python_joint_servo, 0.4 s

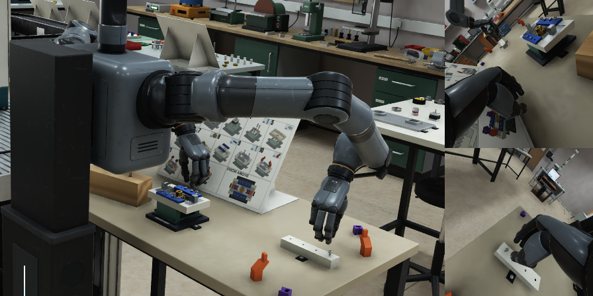R joints 78 84 -106 88 -73 95 2, 402 -407 77, -1 1 -100, -98 -18 1, 19, tips 17 29 123, 25 64 125, 6 64 124, -13 40 67. L joints 74 72 -94 118 116 -36 -56, 455 126 42, 1 0 -100, 9 100 0, 19, tips 17 -29 123, 25 -64 125, 6 -64 125, -13 -41 67. Torso joints 700. Base. Camera -892 -1221 734, 71 64 -29, 69 -72 8
right.servo_j([1.360, 1.460, -1.855, 1.529, -1.278, 1.650, 0.034])
right.gripper.move(0.019)
right.move_thumb(0.017, 0.029, 0.123)
right.move_index(0.025, 0.064, 0.125)
right.move_middle(0.006, 0.064, 0.124)
right.move_ring(-0.013, 0.040, 0.067)
left.servo_j([1.295, 1.263, -1.644, 2.053, 2.017, -0.632, -0.979])
left.gripper.move(0.019)
left.move_thumb(0.017, -0.029, 0.123)
left.move_index(0.025, -0.064, 0.125)
left.move_middle(0.006, -0.064, 0.125)
left.move_ring(-0.013, -0.041, 0.067)
torso.move(0.700)
base.move(0.000, 0.000, 0.000)

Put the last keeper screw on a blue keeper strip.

right.servo_j([1.348, 1.450, -1.856, 1.490, -1.287, 1.643, 0.005])
right.move_middle(0.006, 0.065, 0.124)
right.move_ring(-0.013, 0.040, 0.066)
left.servo_j([1.296, 1.262, -1.645, 2.052, 2.020, -0.632, -0.979])
left.move_index(0.025, -0.065, 0.125)
